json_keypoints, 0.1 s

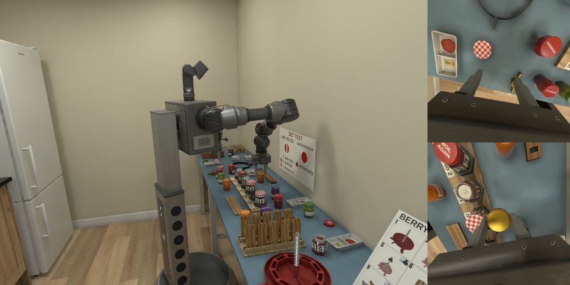R 437 -146 138, 5 12 -99, 94 -34 0, 48. L 416 383 120, 0 0 -100, -25 -97 0, 68. Base. Camera -492 -1348 692, 44 87 -22, 89 -46 -5
{"right": {"points": [431.5, -159.9, 256.9, 405.0, -134.1, 137.7, 469.2, -157.5, 138.0]}, "left": {"points": [416.7, 383.5, 239.6, 405.4, 340.4, 119.7, 427.6, 426.1, 119.5]}, "base": [0.0, 0.0, 0.000]}

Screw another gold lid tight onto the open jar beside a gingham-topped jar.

{"right": {"points": [424.7, -139.4, 259.7, 395.5, -124.7, 140.8, 451.9, -122.7, 140.6]}, "left": {"points": [419.8, 448.6, 233.4, 409.2, 405.3, 113.5, 429.9, 491.3, 113.3]}}
